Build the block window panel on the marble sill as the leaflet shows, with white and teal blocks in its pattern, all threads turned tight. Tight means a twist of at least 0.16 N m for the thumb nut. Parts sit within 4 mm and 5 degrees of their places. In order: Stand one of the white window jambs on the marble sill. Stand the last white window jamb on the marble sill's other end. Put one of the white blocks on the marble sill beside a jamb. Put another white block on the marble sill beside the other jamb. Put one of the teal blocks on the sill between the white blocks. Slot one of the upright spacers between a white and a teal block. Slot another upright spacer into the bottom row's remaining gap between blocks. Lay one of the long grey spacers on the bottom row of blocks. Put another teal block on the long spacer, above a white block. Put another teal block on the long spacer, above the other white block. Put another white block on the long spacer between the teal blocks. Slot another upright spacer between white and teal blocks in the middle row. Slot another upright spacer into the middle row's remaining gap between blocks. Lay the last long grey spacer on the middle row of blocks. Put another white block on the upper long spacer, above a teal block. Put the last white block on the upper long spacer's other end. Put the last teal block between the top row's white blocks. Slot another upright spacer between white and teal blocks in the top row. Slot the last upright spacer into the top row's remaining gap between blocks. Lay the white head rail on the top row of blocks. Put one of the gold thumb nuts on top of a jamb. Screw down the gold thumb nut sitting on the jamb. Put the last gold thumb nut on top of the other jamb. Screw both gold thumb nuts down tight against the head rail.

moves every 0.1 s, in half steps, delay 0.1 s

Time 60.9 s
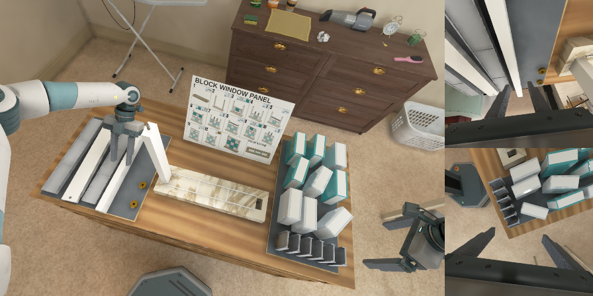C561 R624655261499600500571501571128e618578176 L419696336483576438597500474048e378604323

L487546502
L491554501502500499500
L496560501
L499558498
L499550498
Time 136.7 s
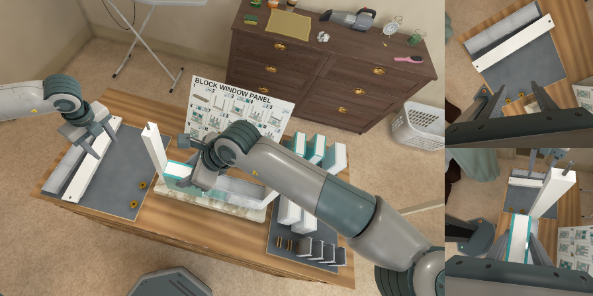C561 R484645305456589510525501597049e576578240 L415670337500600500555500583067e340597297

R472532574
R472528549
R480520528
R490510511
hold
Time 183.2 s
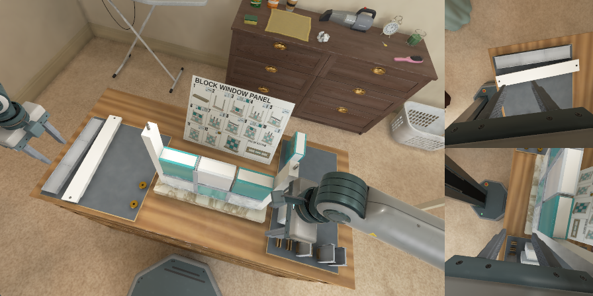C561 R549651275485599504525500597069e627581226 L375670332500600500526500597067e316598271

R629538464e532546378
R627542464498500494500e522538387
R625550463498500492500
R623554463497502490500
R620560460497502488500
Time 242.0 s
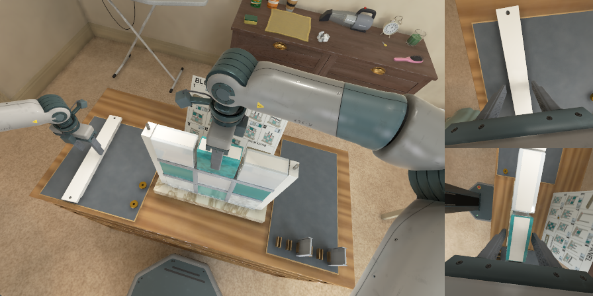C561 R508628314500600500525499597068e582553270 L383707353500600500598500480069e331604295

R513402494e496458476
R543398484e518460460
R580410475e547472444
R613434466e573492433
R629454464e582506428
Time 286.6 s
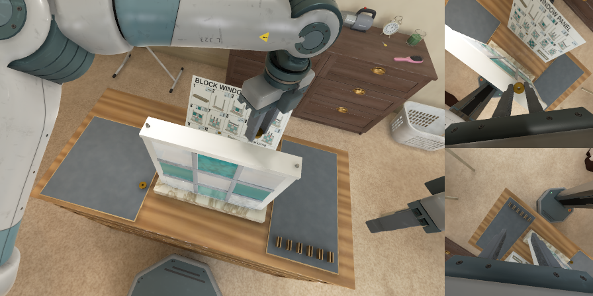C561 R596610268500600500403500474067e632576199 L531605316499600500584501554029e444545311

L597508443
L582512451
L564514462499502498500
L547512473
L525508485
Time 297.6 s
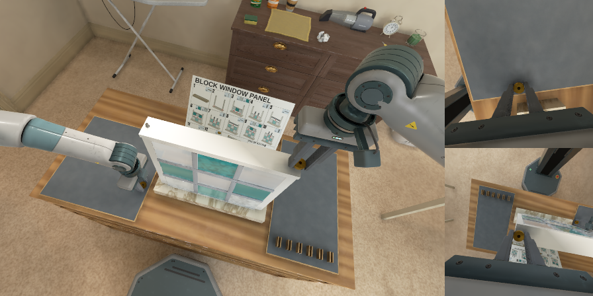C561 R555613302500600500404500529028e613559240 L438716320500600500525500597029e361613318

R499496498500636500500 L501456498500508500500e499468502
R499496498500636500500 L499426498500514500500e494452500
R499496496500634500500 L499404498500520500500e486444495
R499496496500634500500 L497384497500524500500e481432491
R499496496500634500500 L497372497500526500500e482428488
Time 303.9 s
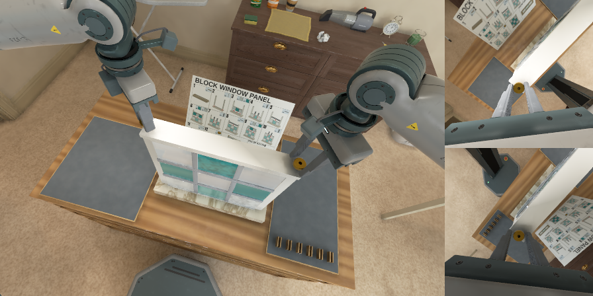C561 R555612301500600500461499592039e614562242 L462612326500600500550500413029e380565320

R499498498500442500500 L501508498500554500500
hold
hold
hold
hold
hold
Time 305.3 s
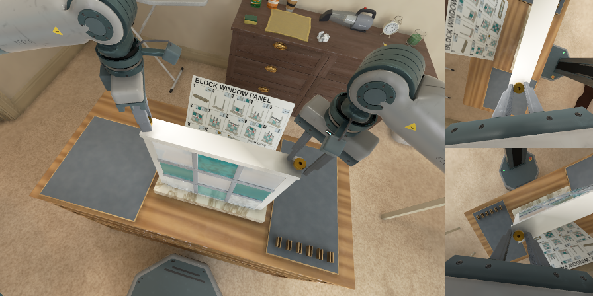C561 R555613302500600500431499573039e614565243 L462612326500600501519501402029e381568322

R499498496500362500500e500526516 L510462497
R499498496500360500500 L516470498
R499498496500368500500 L520484499
R497498497500406500500 L515494500
R498500499
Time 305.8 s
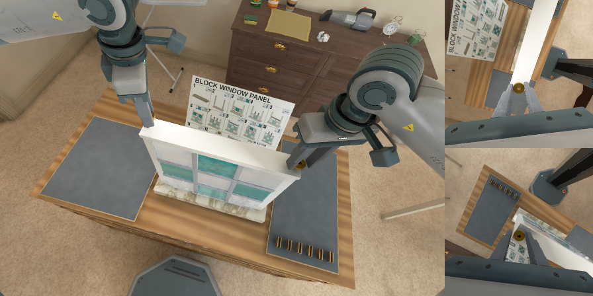C561 R555613301500600500402500478039e615571246 L465607326500600500519500402029e384565322

hold
hold
hold
hold
R499498498
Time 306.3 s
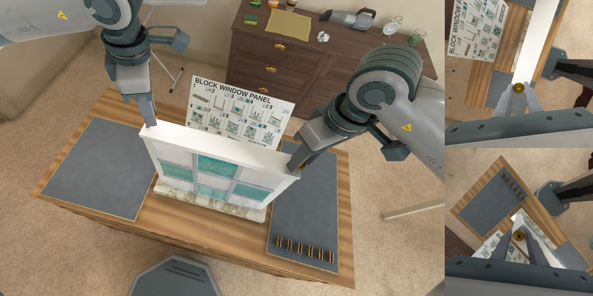C561 R555613302500600500409500458039e615572247 L466607326500600500519500402029e385565322

R499498498500524500482e497476490 L493502498
R499498498500568500500e497458480 L482506496
R499498496500610500500 L476510496
R497498497500634500500e496466485 L476512496
R497498497500640500500 L484512496
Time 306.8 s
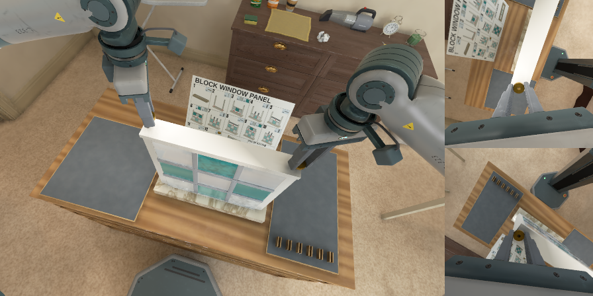C561 R555613302500600500401500489028e614567244 L464608326500600500519500402029e383566321

R499498498500640500500e493470489 L493512498
R499498498500640500504 L497512497
R499498498500640500500e491466488 L499510498
R499498496500640500500 L499510496
R499498496500640500500 L499508498
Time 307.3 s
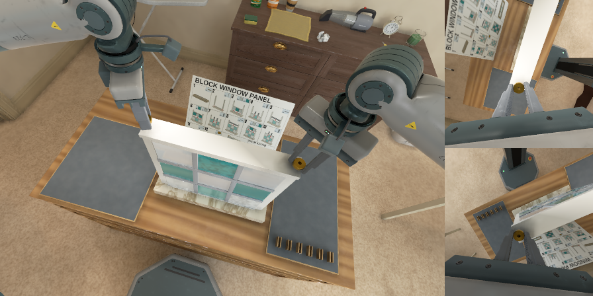C561 R555613302500600500432500574028e613560241 L462610326500600500519500402029e381568322

R499498496500640500500e489470490 L497510497
R499498498500640500500 L498510499
R499498498500640500500e485464490
R499498498500640500500 L499504498
R499498498500614500500
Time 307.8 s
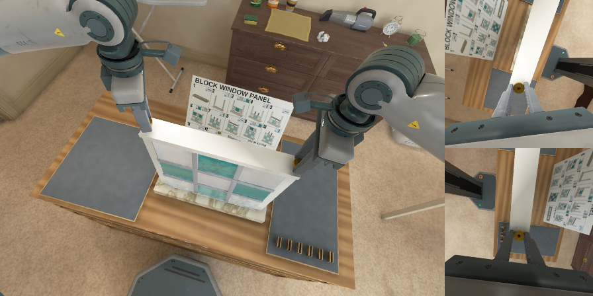C561 R555613302500600500540500592028e612553238 L462613326500600500519500402029e381569322

R499498498499570498500
hold
R498498499
hold
hold
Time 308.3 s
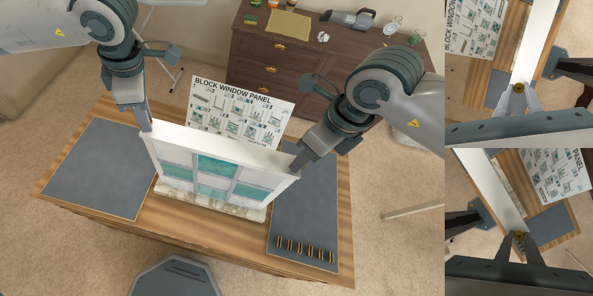C561 R555613302500600500580500560028e610550237 L462613326500600500519500402029e381569322

R499498498500542500500e493486498 L499502498500452500510e497490495
R499498498500584500500 L499502498500406500500
R499498498500616500500 L497498497500370500500e492468486
R499500496502624499500 L497496497502362499500
R499500496502624499500e480464489 L497496497502360499500e493464483
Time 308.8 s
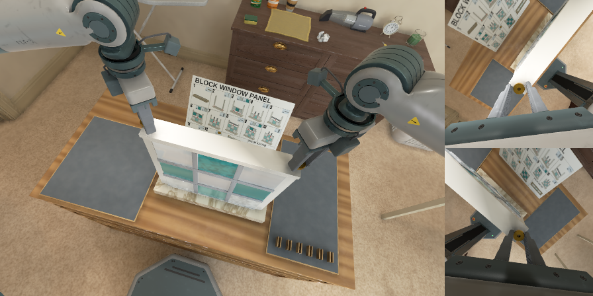C561 R555613302500600500597500526028e609547235 L462613326500600500558500419039e380566321

R499500496502626499500 L499498498502360499500
R499498498500626500500 L499498498499362498500e495464483
R499500498500626500500 L499498498499362498500
R499500498500626500500e471460491 L499498498499360498500
R499500498500624500500 L499496498500360500500
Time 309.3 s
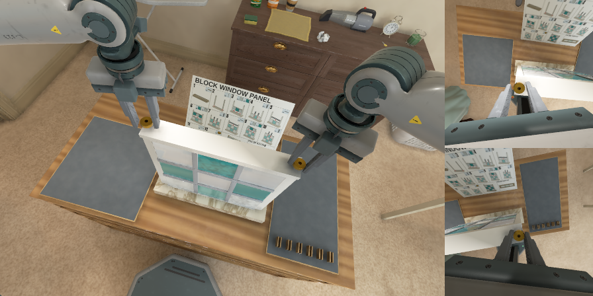C561 R555613301500600500578500437028e604539232 L462613326500600500600500509039e378558317

R499500498500624500500 L499498498500362500500e501462481
R499500498500622500500e474470495 L499498498500364500500
R499500498500620500500e481480499 L499498498500366500500
R499500498500620500500 L499498498500368500500
R499500498500620500500 L501496498502366499500
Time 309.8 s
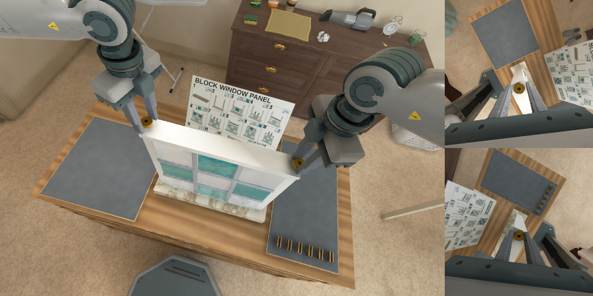C561 R555613302500600500497500400028e599531229 L462613326500600500543500590039e378550312

R499500498500620500500 L499498498502364499500e508458475
R499500496500590500500 L499498496502362499500
R501500496499552498500 L499496498500360500500
L499496498500360500500e513456472
L499496498500360500500
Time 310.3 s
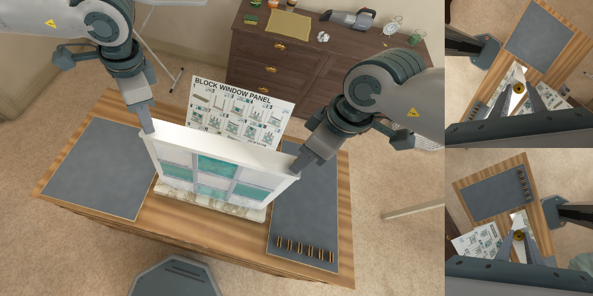C561 R555613301500600500430500429028e593525227 L462613326500600500446500584039e379541307

R499498498500500500500 L499498498502360499500e518450466
L501498496502360499500
L499498498500360500500e525448462
L499498496500360500500
L499496498500360500500
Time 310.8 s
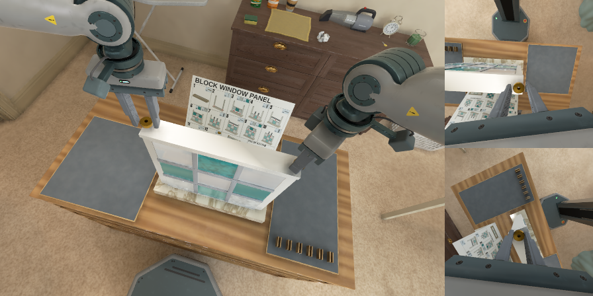C561 R555613301500600500428500430028e592524228 L462613326500600500400500495039e382530299

L499496498500362500500
L499498498500362500500e542448456
L498498499500364500500
L499498496502398501500
L499496496502444501500
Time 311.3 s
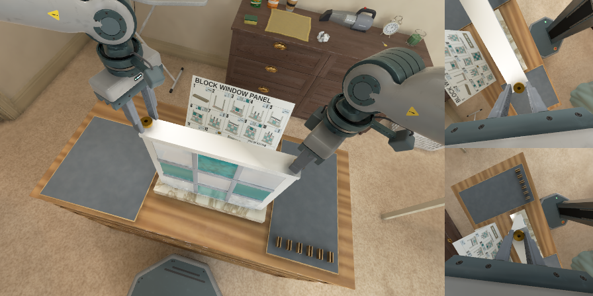C561 R555613302500600500429500430028e592524228 L462613326500600500454500411039e390519289

L499498496500480500500
hold
hold
hold
hold
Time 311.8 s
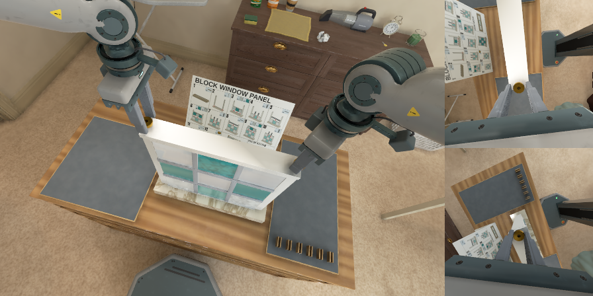C561 R555613302500600500429500430028e593524228 L462613326500600500478500402039e392516286

hold
R501498496
R499498496 L497498497
hold
hold
hold
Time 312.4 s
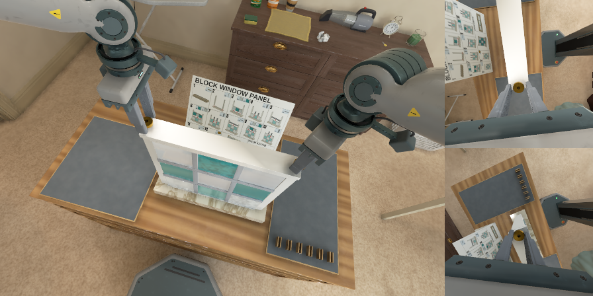C561 R555613301500600500429500430028e593524227 L462613326500600500478500403039e392516286

R499498496500454500510e533538516 L499498496500546500483e469546546
R499498496500406500500 L499498498500590500500
R499498498500370500500 L498500501500624500500
R498500501500362500500 L499500502500632500500
R499500498500362500500 L499500498500634500500
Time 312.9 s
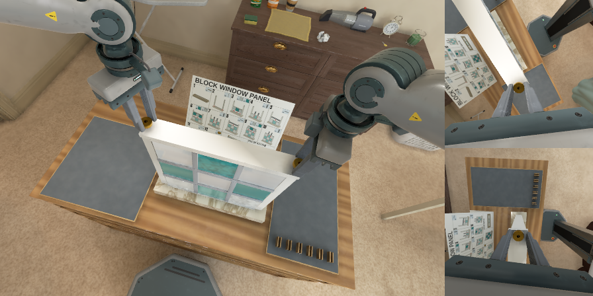C561 R555613301500600500474500403038e599531229 L462612326500600500433500426029e386524293

R499498496500362500500 L499500496500634500500
R499498496500360500500 L498500494500634500500
R499498496500360500500e522542521 L499500496500634500500e484552540
R498500499500360500500 L499500496500634500500
R498498499500360500500 L499500498500634500500
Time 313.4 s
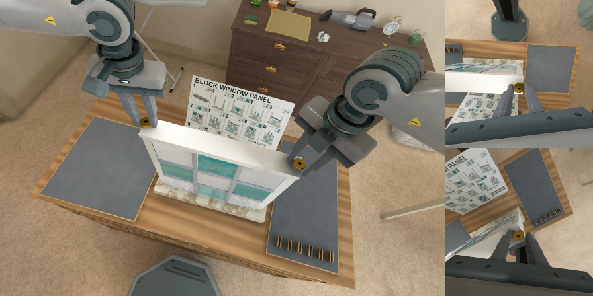C561 R555613301500600500570500429038e607542233 L462612326500600500401499517029e380535303

R499498496500360500500e518540520 L499500496500634500500e492548533
R499498498500362500500 L499500498498634501500
R499498498500366500500e510526514 L497500497498630501500e497542528
R499500496500370500500e507522512 L497500497498626501500
R498498499500368500500 L499500496500626500500
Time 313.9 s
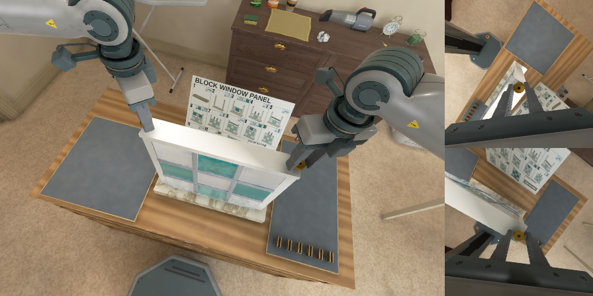C561 R555613301500600500597500524038e610550236 L462612326500600500460500592029e378545309

R497498497500364500500 L499500496500630500500
R497498497500362500500e509534518 L499500496500634500500e504542524
R499500498500362500500 L499500498498634501500
R499498498500360500500 L499500498498634501500e506536521
R499498496500360500500 L499500496500634500500
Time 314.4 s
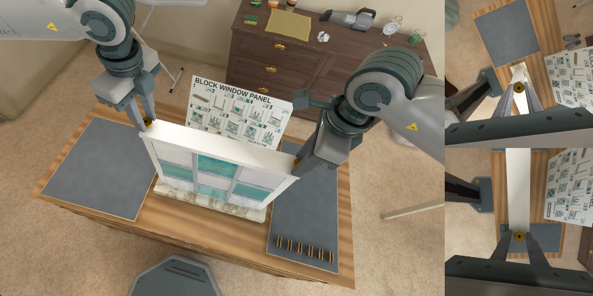C561 R555613301500600501531499595038e612556239 L462612326500600500554500584029e378553314

R499498496500360500500e505530517 L499500496500634500500
R499500496499360498500 L499500496501634502500
R499500498499360498500 L499500498501634502500e511536520
R499498498499360498500 L499500498501634502500
R499498498500362500500e501528518 L498500499499634502500e509534518
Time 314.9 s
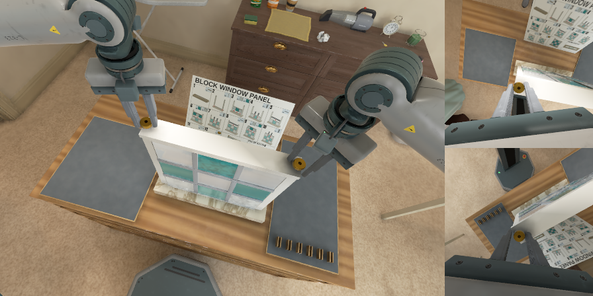C561 R555613301500600500433500574038e614563242 L462613326500600501600500500029e379561318

R499498498500362500500 L499500496499634502500
R498498499500360500500 L499500496501634502500e510534516
R497500497499362498500 L499502496500632500500
R497498497499398498500e498520515 L497500497500600500500
R499498496499444498500 L498500499
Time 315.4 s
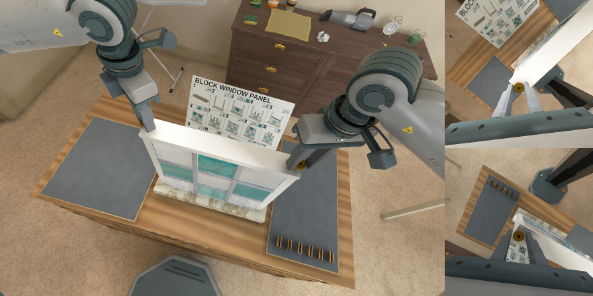C561 R555613301500600500402500480038e615570245 L462613326500600500555500416029e380568322

R499498498
R499498498500496500500 L499500496500504500500
hold
hold
hold
hold
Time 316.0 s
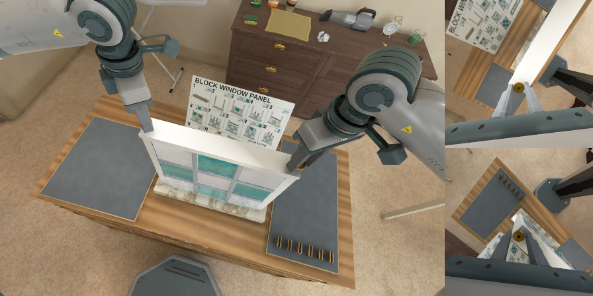C561 R555613301500600500406500465038e615571246 L462613326500600500541500409029e381570322

R497498497500546500483e497476490 L499500498500454500510e495472489
R497498497500590500500e495458481 L499500498500406500500e490450480
R499498496500626500500 L498500499500370500500
R499498496500634500500e493462483 L497498497500362500500e492454479
R499498498500636500500 L499498498500362500500
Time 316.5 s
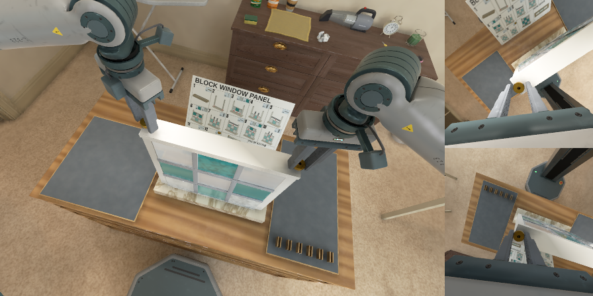C561 R555613301500600500401500516028e614565243 L462613326500600500581500442039e379564320

R500498500500636500504 L499498498502362499500
R499498498502638499500e493470489 L499498498502362499500e497464482
R499498498502638499500 L499498498501362498500
R499498496502636499500e491466488 L499498496499362498500e499462480
R499498496500636500500 L499498496499362498500
